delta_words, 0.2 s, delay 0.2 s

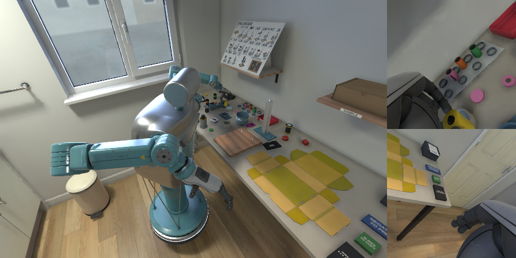R 6 499 337, 0 100 0, 95 0 -32, 96, tips 15 -12 123, 21 106 124, 4 106 125. L 205 674 1328, -1 100 0, -90 -1 -43, 13, tips 17 -28 107, 17 -65 108, 6 -45 63. Base. Camera 1541, -5 57 82, 100 9 0

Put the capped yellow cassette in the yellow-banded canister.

R right 0 L right 0 close 13t500494497i501508496m500500500 B481525613
